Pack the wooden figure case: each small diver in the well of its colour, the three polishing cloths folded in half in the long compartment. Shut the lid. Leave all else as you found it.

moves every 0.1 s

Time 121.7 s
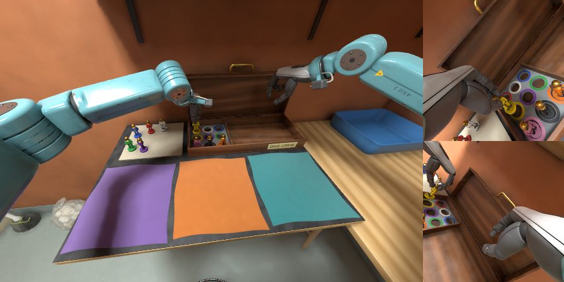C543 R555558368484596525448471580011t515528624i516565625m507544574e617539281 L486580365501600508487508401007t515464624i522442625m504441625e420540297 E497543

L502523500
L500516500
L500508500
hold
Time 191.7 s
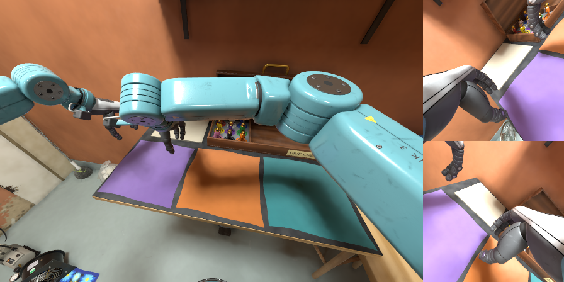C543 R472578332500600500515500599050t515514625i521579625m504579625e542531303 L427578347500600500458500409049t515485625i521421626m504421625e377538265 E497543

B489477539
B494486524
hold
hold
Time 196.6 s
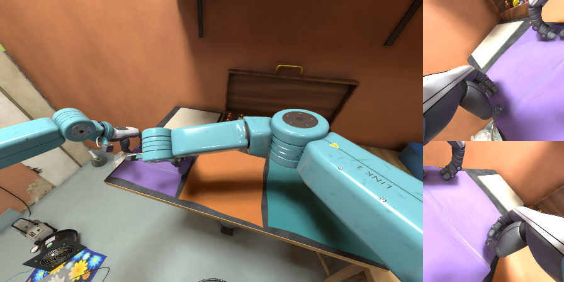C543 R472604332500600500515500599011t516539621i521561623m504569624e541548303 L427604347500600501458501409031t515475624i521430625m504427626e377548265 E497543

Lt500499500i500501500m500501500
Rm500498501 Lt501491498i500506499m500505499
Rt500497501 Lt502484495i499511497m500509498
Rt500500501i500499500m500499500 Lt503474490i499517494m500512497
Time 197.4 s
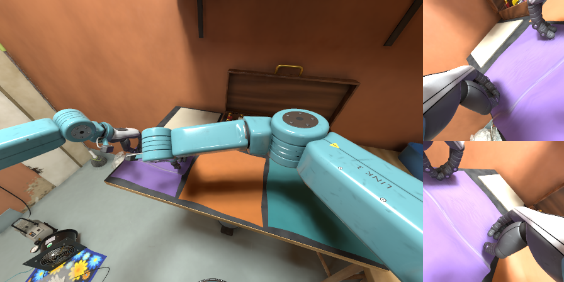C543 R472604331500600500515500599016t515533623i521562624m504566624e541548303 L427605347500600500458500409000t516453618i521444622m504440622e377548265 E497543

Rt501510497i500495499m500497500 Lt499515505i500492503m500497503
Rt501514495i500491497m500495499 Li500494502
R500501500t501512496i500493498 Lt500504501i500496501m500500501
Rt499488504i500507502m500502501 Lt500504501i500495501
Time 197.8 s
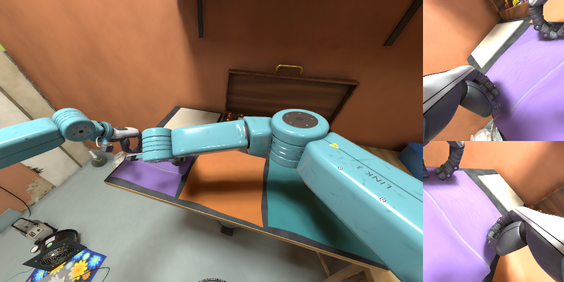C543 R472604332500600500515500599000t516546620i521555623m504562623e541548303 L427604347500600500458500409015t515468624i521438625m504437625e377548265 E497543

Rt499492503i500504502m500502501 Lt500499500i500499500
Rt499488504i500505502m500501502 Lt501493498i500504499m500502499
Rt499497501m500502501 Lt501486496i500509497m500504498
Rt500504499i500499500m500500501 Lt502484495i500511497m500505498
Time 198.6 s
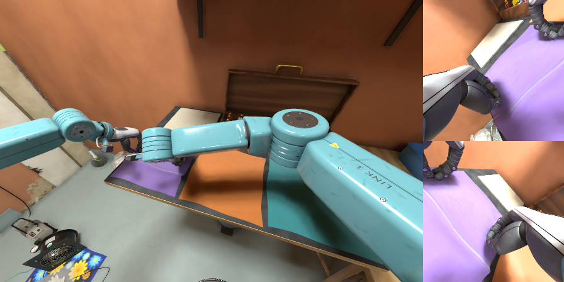C543 R472604332500600500515500599000t516544621i521556623m504561624e541548303 L427604347500600500458500409004t516461623i521444624m504441624e377548265 E497543

Rt499495503i500501502m500497501 Lt500499501i500502501m500503501
Rt499493504i500500502m500499502 Lt500497500i500503500m500504500
Rt500494504m500500503 Lt500496500i500504500m500505500
Rt500500502i500497501m500497501 Lt500496500i500505500m500506500
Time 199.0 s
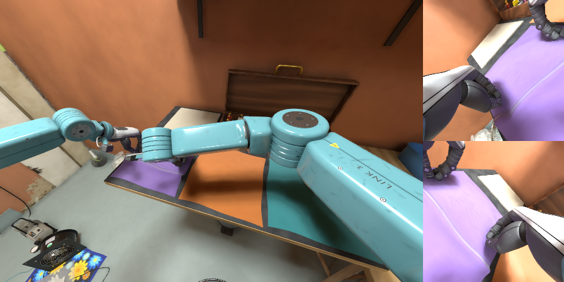C543 R472604332500600500515500599000t515541624i521555625m504557625e541548303 L427604347500600501458501409000t516460624i521446625m504444626e377548265 E497543

Rt500503501i500496501m500496501 Lt500496500m500500499
Rt500504500i500495500m500495500 Lt500495500i500505499m500499499
Rt500505500i500493499m500494500 Li500506499
Rt501511496i499491497m500495498 Lt500495499i500502499
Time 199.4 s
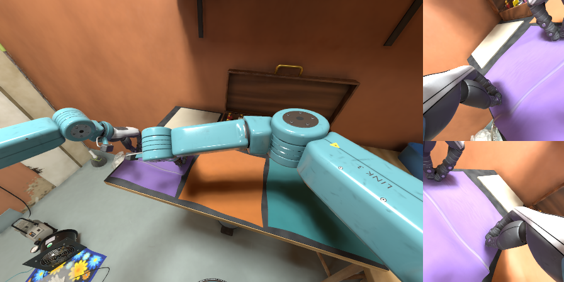C543 R472604332500600500515500599000t515542625i521552626m504554626e541548303 L427604347500600500458500409000t515457625i521448626m504444625e377548265 E497543

Rt503524490i498483493m501492496 Lt501489496i499509497m500504499
Rt505537482i497475487m501488493 Lt503478489i498517492m501508497
Lt505469483i497523488m501511495
Rt505534483i495478488
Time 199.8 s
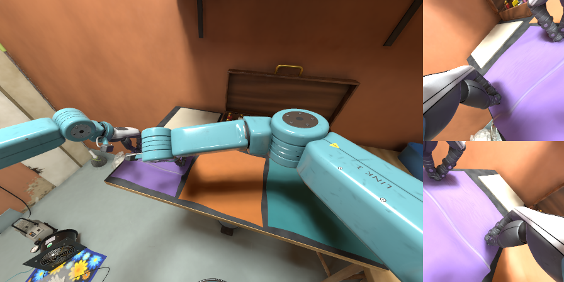C543 R472604331499600500515500599000t514546624i522548625m504550624e541548303 L427604347500600500458500409000t513455624i520449626m504447624e377548265 E497543

Ri496478488 Lt507470485
Lt506472485i498522489
Lt506472485
R500500500 L500500500500500500500
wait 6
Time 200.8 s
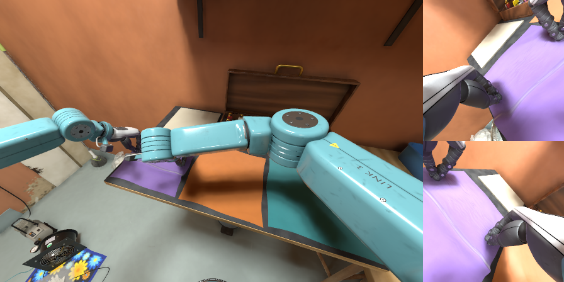C543 R472604331500600500515500599000t513547624i522548625m504550624e541548303 L427604347500600500458500409000t512453623i521451625m504447624e377548265 E497543

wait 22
R500501501 L500501500
R501502502e501507500 L500502500
R501502503e502511499 L501502501
R502501505e502508500 L501502503
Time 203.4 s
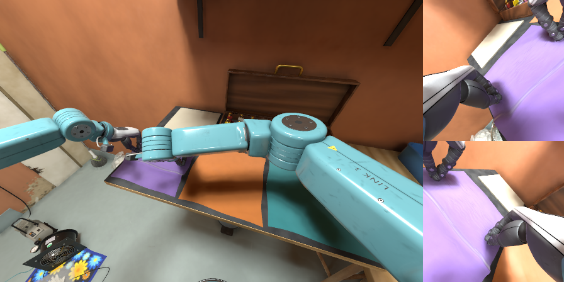C543 R472604332500600500515500599000t513547624i522548625m504550624e541550303 L427604347500600501458501409000t512453623i521451625m504447624e377548265 E497543

R502502506e502504500 L501502504
R502502506 L501501505
R502502506 L501501506
R503502506 L502501506
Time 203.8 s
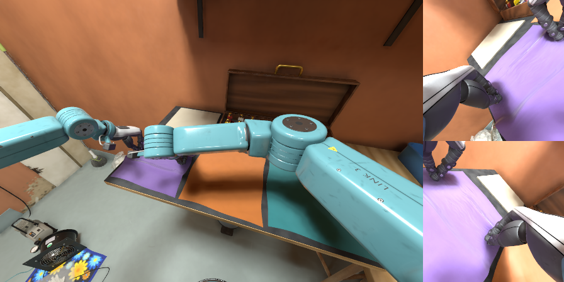C543 R472604334500600500515501599000t513547624i522548625m504550624e542551303 L427604349500600500458500409000t512452623i521453624m504447624e378548267 E497543

R503502507 L502501505
R502502507 L501501505
R502502506 L501501505
hold
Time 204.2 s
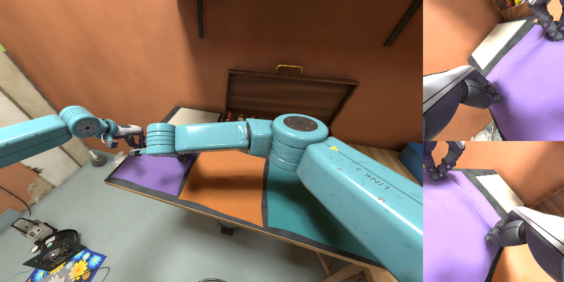C543 R473604335500600500515501599000t513547624i522548625m504550624e542550303 L428604351500600500458500409000t512452623i521453624m504447624e379548268 E497543

L500501502
hold
R501502502
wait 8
R501496502 L500496501
R501490503 L501490502
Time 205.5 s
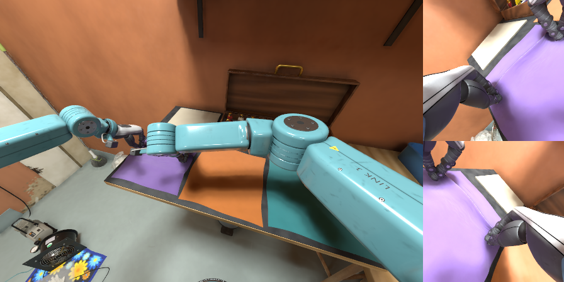C543 R473604336500600500515500599000t513547624i522548625m504550624e543550303 L428604351500600500458500409000t512452623i521453624m504447624e379548268 E497543

R502485508 L503484507
R504484512 L504483513
R506488519 L506488520
R507493524 L508493525t507474486i498517491
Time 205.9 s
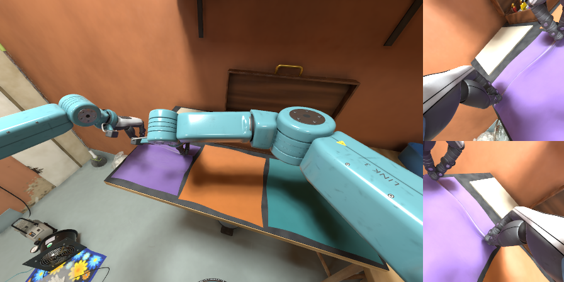C543 R475598340500600500515500599000t513547624i522548625m504550624e544546304 L429598356500600500458500409000t512452623i521453624m504447624e382547272 E497543

R508498526t502499501i499500500m500500501 L508498527t505480490i499512494m500506498
R508501526t502496501i499502501 L508502526t504488494i500507497m500503499
R507506525t502497500 L507507525t503496497i502502499m499500500
R506510522t501499499m499500500 L507510523t504501499i505498501m500498501
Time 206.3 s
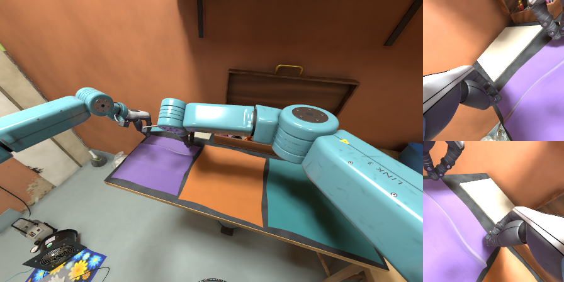C543 R478598351500600499515501599000t514543625i521551626m504550626e544546304 L433598367500600500458500409000t511453622i522452625m503446625e390548280 E497543

R504513514i501500500m500501500 L505512516
R502513507t501501499i501500500m500501500 L502512507t501501500
R500511502t501502499m501500500 L500511502e503501502
R500508500m500499500 L500508500m500501500
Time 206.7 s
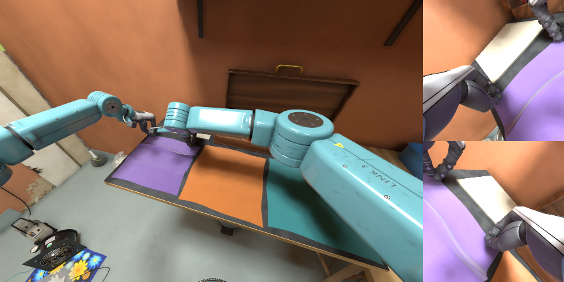C543 R479603355500600500515501599000t513542624i522550626m504551625e544549304 L434603371500600500458500409000t512455622i523450625m503444626e394550284 E497543

R500505500 L500504500500500500500m500501499
Rt502505499i499497499m500498499 L500503500t502494498i499505498m500503498
R501502502t503520494i498488495m501495497 L500503501t504482493i498512495m501507497
R502502504t505532488i497481491m501491496 L501502503t506472486i497519490m501511495
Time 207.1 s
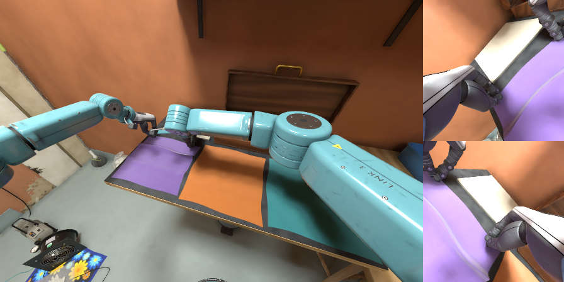C543 R479604356500600500515500599000t513542625i522549625m504550625e544549304 L434604371500600500458500409000t512453621i524453625m503445625e395550284 E497543

R503502507t506537483i496478488m501490494 L502502505i496517491
R503502509 L502502506t505478488
R503502510t506534483i496478488m500489494 L502502507i499514492
R503502510 L502502508t507478489i499514492m502510495
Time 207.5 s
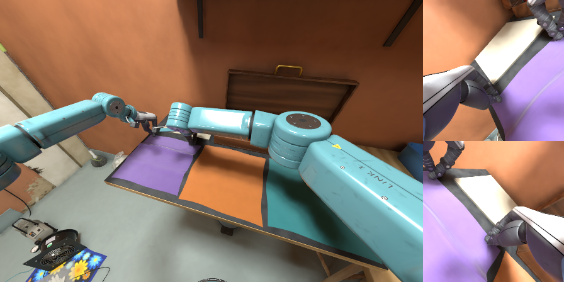C543 R480604359500600500515500599000t513547624i522547624m504550625e543549304 L435604373500600500458500409000t511448620i520457622m503446625e397550286 E497543

R503502509 L502502507
R502501508i496480489 L501501506
R501501506 L501502504t507478488
R501501503 L501502503
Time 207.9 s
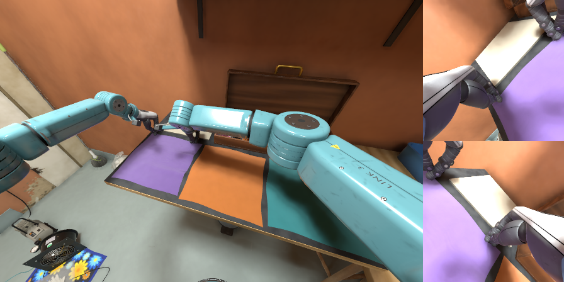C543 R481604362500600500515500599000t512550623i522546624m502549624e542549303 L435604376500600500458500409000t512448621i521457623m504446625e399550287 E497543

hold
hold
R500501501
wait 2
R500499500t506525488i497483491m503492496 L500500500t506482491i498511494m501509496
R500497499t505523489i497484492m503493496 L500497499t506484493i499509496m501507497
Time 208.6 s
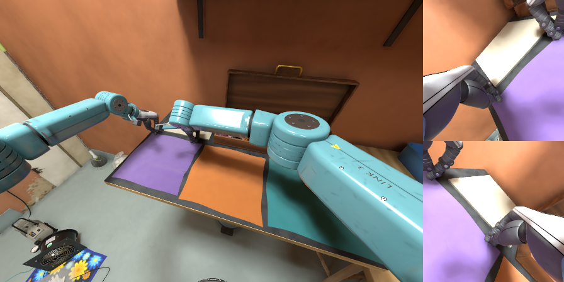C543 R481604362500600500515500599000t513550623i522547624m502549625e543549303 L435604376500600500458500409000t512448621i521457623m504445625e400550287 E497543

R499493498t504506497i499499499m501503500 L499493497t504500500i500495502m500496500
R498490496t501472504i501526504m500528503 L499490495t501531506i502471505m500477502
R498490493t501453502i503545501m498544500 L498490493t501549505i502455504m499466501
R498492490t500448501i501541501m500539500 L497493491t502548504i502453501m501464499
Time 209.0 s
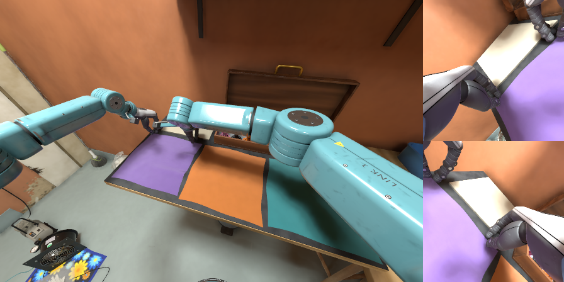C543 R480601360500600500515500599024t513531627i523568628m503573628e543547304 L435601374500600500458500409024t512469626i522433628m503426627e397549286 E497543

R497495489t502466498i498524498m501522498e503501501 L496495490t503534498i499471497
R496496489i497512498m502509499 L497496489i499487497
R497498488t502494499m501504499 L497497488
R497497488 L497497488
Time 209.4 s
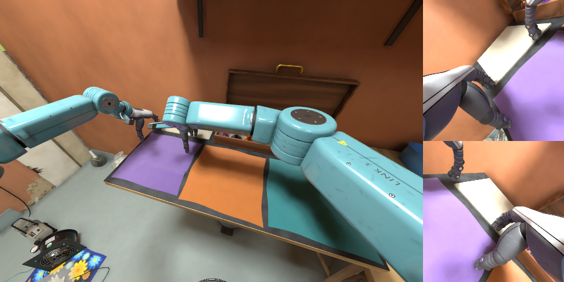C543 R479599355500600500515500599083t515498625i521595626m504596626e544547304 L434599369500600500458500409083t515502624i522404625m504403625e392548282 E497543

R497498488 L496498488
R496499488 L496498489
R496499488 L496499488
R496499488 L497499488
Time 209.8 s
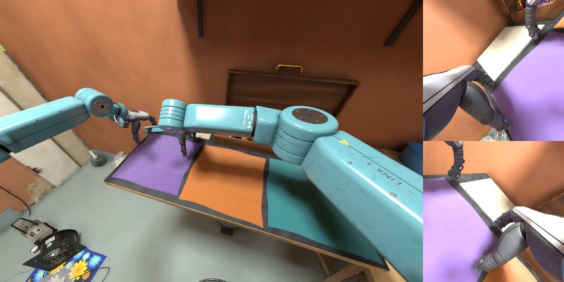C543 R478598350500600500515500599085t515497624i521596626m504597625e545546304 L432598364500600500458500409084t515503624i522403625m504403625e388547278 E497543

R496500488 L497500488e491496491
R496500488 L497500488
R496501488 L496500488
R496501488 L496501488
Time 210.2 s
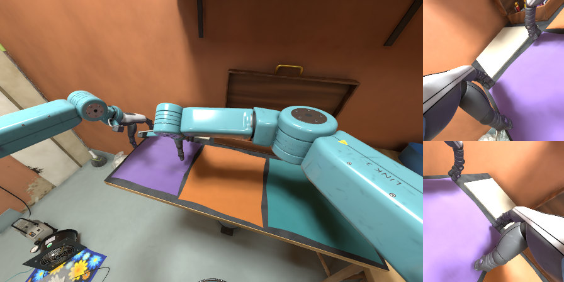C543 R476598345500600500515500599085t515497624i521596626m504597625e544546304 L431598359500600500458500409084t515503624i522403625m504403625e384546275 E497543

R497501488 L497502488
R497501488 L497502488
R496501488 L497501488
R496502488 L496501489
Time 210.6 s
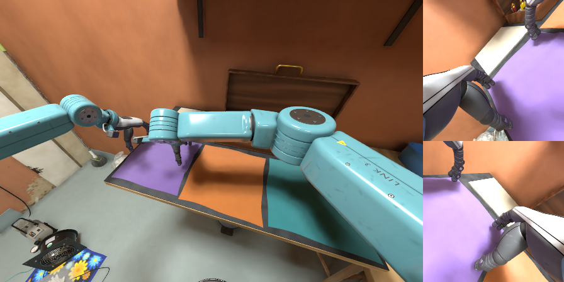C543 R474598340500600500515500599085t515497624i521596626m504597625e544547304 L429598354500600500458500409084t515503624i522403625m504403625e381546271 E497543

R497502488 L496502489
R497503489 L496503489
R497505490 L498505489
R497507491 L498507491
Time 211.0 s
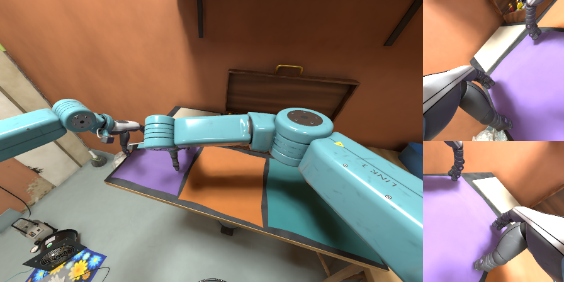C543 R473600335500600500515500599085t515497624i521596626m504597625e543548303 L428600349500600500458500409084t515503624i522403625m504403625e378547267 E497543

R498507494 L498507495
R499506497 L499506497
R500505499 L500505499
R500505499 L500505500
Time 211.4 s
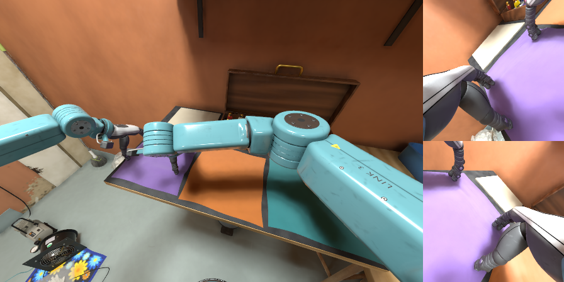C543 R473602333500600500515500599085t515497624i521596626m504597625e542549303 L427602348500600500458500409084t515503624i522403625m504403625e378548266 E497543

R500505500 L500505500
R500505500 L500505500
R500504500 L500504500
R500503500 L500503500
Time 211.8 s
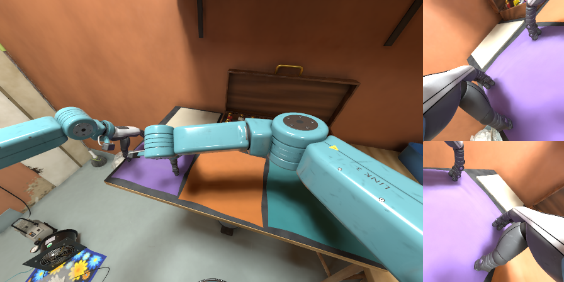C543 R472604333500600500515500599085t515497624i521596626m504597625e542550303 L427604348500600500458500409084t515503624i522403625m504403625e378548266 E497543

hold
hold
Rt500502500i500499500m500497501 Lt500498500i500502500m500503501
Rt500505501i500498501 Lt500494501m500502501
Rt500512501i500494501m500495500 Lt500489501i499506501m500504501
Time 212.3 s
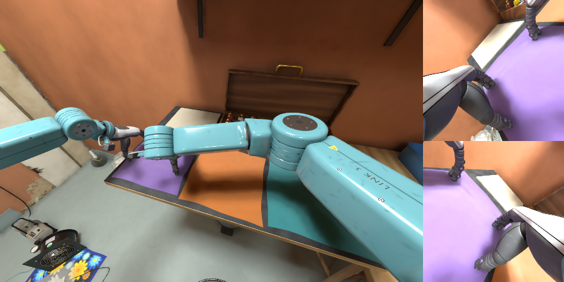C543 R472604334500600501515500599082t515499625i521595626m504597625e542550303 L427604348500600501458501409080t515500624i521405625m504404625e378549266 E497543

Rt500517501i500490501m500493500 Lt500487501i499507501m500505500
hold
Rt501514500i500492500m500495500 Lt501486500i500507500m500507500
Ri500494500m500496500 Lt501487500i500507500m500506500
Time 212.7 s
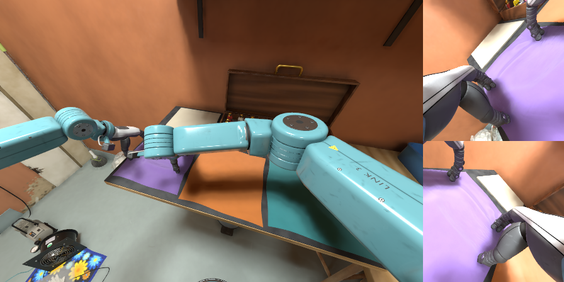C543 R472604333499600500515500599064t515510625i521587626m504590625e542550303 L427604348500600500458500409066t515492625i521412626m504409625e378549266 E497543

Rt501507499i500496499 Lt501490500i500505500
Rt500505499m500497500 Lm500504500
Rt500503499i500497499m500497500 Lt500497499i500502499
Ri500497500m500496500 Lt500496499m500502500
